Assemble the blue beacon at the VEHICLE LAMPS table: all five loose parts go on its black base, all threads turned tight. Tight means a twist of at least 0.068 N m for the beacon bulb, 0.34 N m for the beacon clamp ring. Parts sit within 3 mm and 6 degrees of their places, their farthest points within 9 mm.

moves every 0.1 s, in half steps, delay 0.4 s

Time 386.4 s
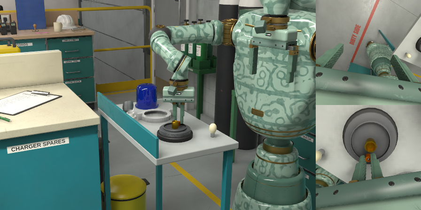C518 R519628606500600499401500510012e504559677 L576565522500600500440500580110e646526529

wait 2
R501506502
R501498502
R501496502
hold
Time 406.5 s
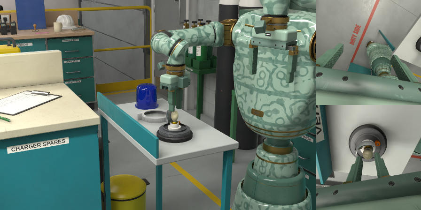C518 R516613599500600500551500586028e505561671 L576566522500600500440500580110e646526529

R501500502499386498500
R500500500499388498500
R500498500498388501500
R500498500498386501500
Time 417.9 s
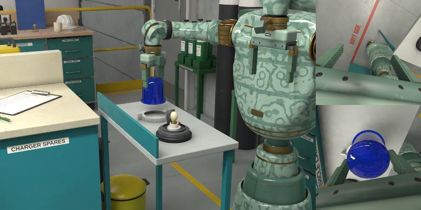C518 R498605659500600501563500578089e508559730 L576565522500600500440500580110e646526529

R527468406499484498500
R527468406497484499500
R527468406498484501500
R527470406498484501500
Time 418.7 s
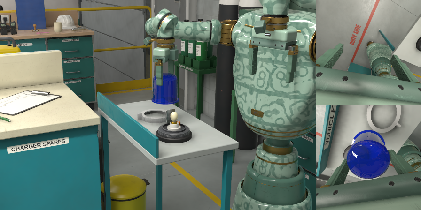C518 R509592618500600500542500591089e501552688 L576565522500600500440500580110e646526529

R512560460498488501500
R504580486498488501500
R498574501
R499552503
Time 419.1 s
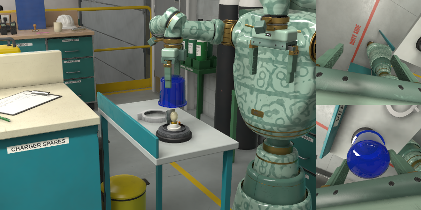C518 R515593599500600501532499595089e506551671 L576566522500600500440500580110e646526529

R501526502
hold
hold
hold
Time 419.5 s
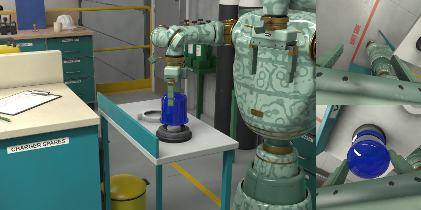C518 R515607597500600500527500596089e506559669 L576566522500600500440500580110e646526529

hold
R501508504
R502518506
R499520504
R499516503
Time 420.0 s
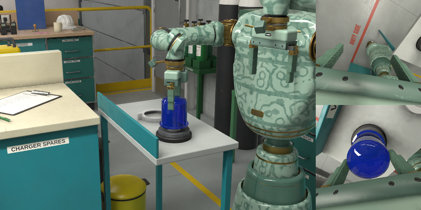C518 R515608597500600500527500596089e506560670 L576566522500600500440500580110e646526529

R501510502
hold
hold
R502500499500500500513
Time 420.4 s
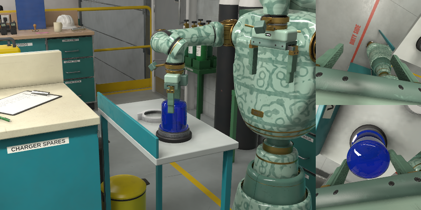C518 R515613598500600500527500596089e505563670 L576566522500600500440500580110e646526529

hold
hold
hold
R501488502
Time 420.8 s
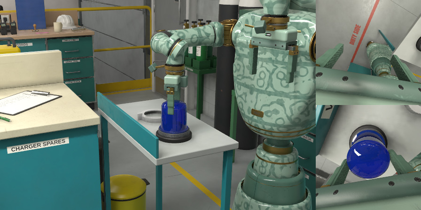C518 R515613598500600500527500596102e505563670 L576566522500600500440500580110e646526529

R501468502
R500448506500496500500
R501432515500492500500
R500438536500486500460
R500462568500480500460
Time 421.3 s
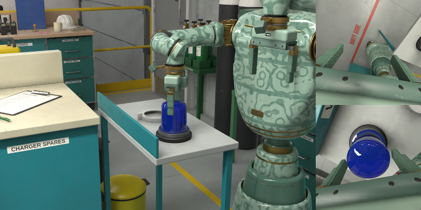C518 R515610598500600500527500596102e505561670 L576566522500600500440500580110e646526529

R499490589502476499460
R500510597502474499461
R501524599502474499500
R501530599502474499500
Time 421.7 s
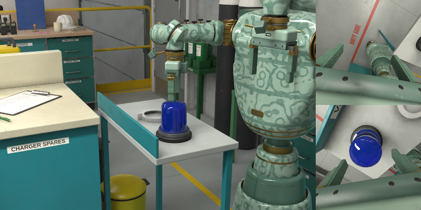C518 R515599604499600499519501598077e503554678 L576566522500600500440500580110e646526529

R500532597500474500500
R502534597499474498500
R501540593502474499500
R500550587502476499500
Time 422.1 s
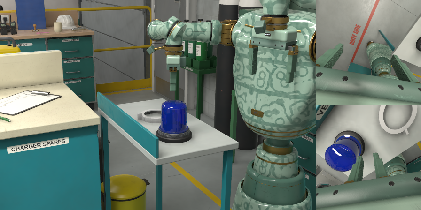C518 R515601624499600500501500600024e501556698 L576566522500600500440500580110e646526529

R502562573502476499500
R501574557502476499500
R500570538500478500500
R500556519500486500500
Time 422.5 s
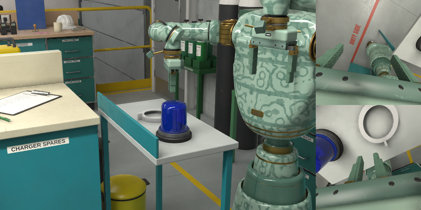C518 R514611647500600499479500598024e504559719 L576565522500600500440500580110e646526529

R502534506500492500500
R500514500
R500502500
hold
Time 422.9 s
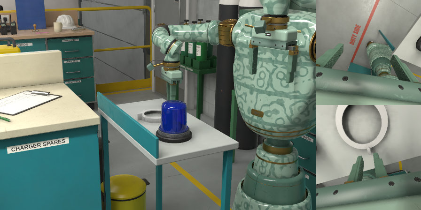C518 R514626655500600500464500593024e508564728 L576565522500600500440500580110e646526529

hold
R502510499500502500500
R504520499
R502522499500502500500
R499518498
